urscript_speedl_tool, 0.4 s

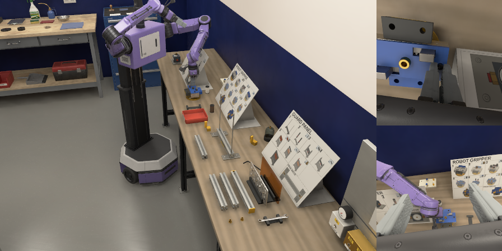R -49 579 2099, 79 57 23, 28 0 -96, 94. L 17 1056 2200, 0 100 0, -14 0 99, 9. Base. Camera 1138, -1 54 84, 100 2 0

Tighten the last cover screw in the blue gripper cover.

speedl(in_tool([0.000, 0.000, 0.000, 0.00, 0.00, 0.00]), a=5) # right
rq_move(0) # right
speedl(in_tool([0.000, -0.003, 0.000, 0.00, 0.00, 0.32]), a=5) # left
rq_move(255) # left
set_base([0.000, 0.000, 0.000])
